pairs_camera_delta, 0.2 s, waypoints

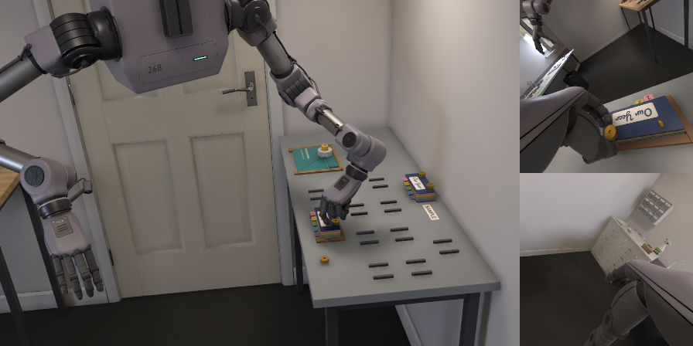R -364 213 1167, 8 89 45, 53 34 -78, 96, tips 15 -12 123, 26 105 124, 5 106 125, -16 106 122, -40 102 103. L 220 131 1614, 8 89 45, 91 -25 33, 32, tips 15 -23 124, 23 -70 125, 5 -70 125, -11 -40 65, -27 -38 59. Base. Camera 1709, -8 -89 -45

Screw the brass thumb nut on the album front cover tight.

R: position x=+0 y=+0 z=+0 rotation rx=+0.0 ry=+0.0 rz=+0.1 | L: position x=-1 y=+0 z=+1 rotation rx=-2.8 ry=-25.4 rz=-12.6 grip=-1 thumb thumb_x=+0 thumb_y=+0 thumb_z=+0 index index_x=+0 index_y=-1 index_z=+0 middle middle_x=+0 middle_y=+0 middle_z=+0 ring ring_x=+0 ring_y=+0 ring_z=+0 little little_x=+0 little_y=+0 little_z=+0 | base forward=+0 left=+0 turn_left=+0.0
